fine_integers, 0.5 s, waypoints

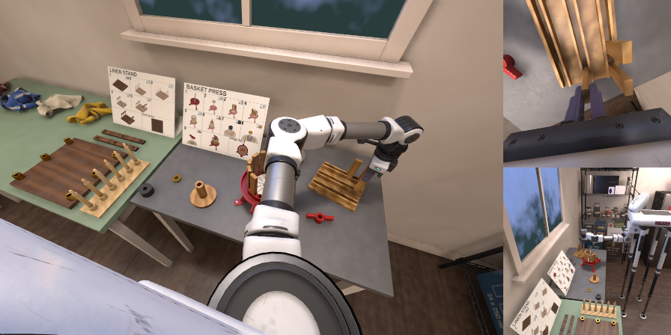R 785 -244 124, 0 0 -100, 96 -30 0, 11. Base. Camera 242 25 692, 60 21 -77, 33 -94 0
78511,-24400,12362,-25267,-18642,-58,1105,0,0,0

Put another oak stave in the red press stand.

76869,-22178,16917,-25207,-18757,-59,0,1,-1,0
